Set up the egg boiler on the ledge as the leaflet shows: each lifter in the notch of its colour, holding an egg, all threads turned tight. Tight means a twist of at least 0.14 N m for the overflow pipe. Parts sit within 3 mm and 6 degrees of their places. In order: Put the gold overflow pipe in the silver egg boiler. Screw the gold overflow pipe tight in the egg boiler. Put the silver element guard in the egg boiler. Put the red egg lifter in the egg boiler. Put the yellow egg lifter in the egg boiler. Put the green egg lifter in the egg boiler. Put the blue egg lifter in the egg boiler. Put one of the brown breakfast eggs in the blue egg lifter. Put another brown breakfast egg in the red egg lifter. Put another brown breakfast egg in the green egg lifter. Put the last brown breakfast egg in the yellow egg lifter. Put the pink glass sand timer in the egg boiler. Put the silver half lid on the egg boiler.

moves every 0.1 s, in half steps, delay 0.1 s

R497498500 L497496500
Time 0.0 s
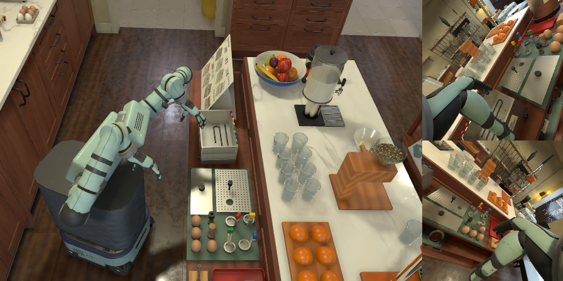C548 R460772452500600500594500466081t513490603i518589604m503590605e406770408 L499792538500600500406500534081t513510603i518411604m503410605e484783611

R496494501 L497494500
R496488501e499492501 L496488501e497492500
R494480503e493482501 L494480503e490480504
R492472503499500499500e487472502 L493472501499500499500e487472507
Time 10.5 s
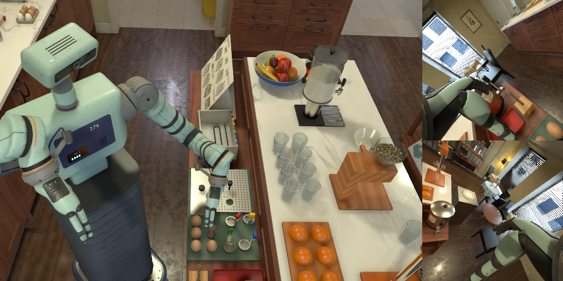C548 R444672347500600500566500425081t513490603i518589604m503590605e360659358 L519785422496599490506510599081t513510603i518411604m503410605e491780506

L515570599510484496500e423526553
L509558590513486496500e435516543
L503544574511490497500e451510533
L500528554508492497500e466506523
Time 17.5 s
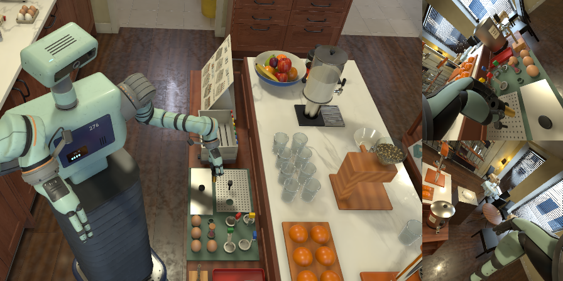C548 R444672347500600500566500425081t513490603i518589604m503590605e360659358 L524810492500600500442500581020t513476605i518443605m503444605e445778539

L504474596501464501500e465478524
L502474595500464500500
L504474596501464499500
L504474596501464499500
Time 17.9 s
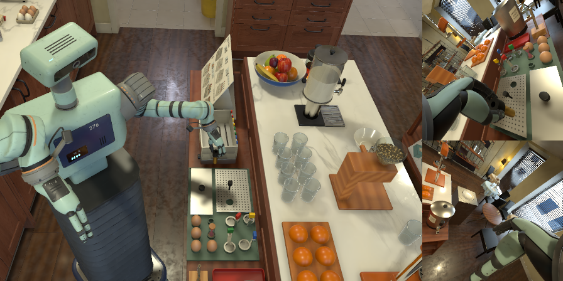C548 R443672347500600500566500425081t513490603i518589604m503590605e360659358 L525805514500600499422500563020t513476605i518443605m503444605e438773544

L502478595500464500500e479484516
L502488595500464500500e482490507
L502504589503466500500e486496500
L502530572503474500500e491508486
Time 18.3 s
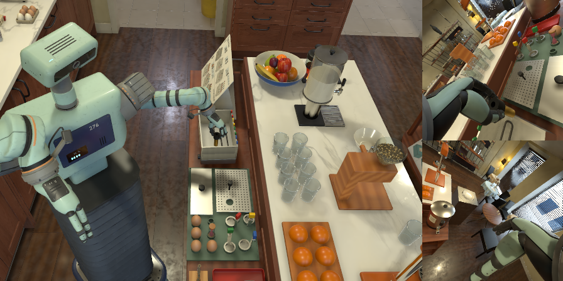C548 R443672348500600500566500425081t513490603i518589604m503590605e360659358 L526802535500600499408500539020t513476605i518443605m503444605e434770547

L502556552500480500500e496518476
L502570530501488499500e496510484
L500574511503494500500e496500499
L499562501e500496506
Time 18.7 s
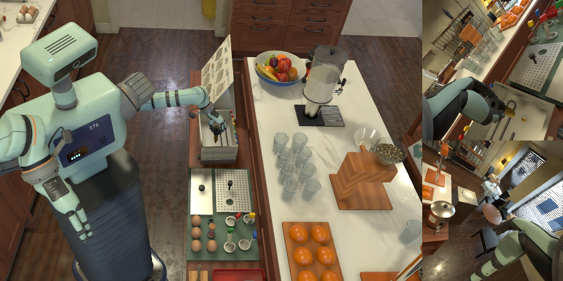C548 R443672348500600500566500425081t513490603i518589604m503590605e360659358 L527815545500600499404500527020t513476605i518443605m503444605e433772544

L499546499e501502499
L499524499
hold
hold
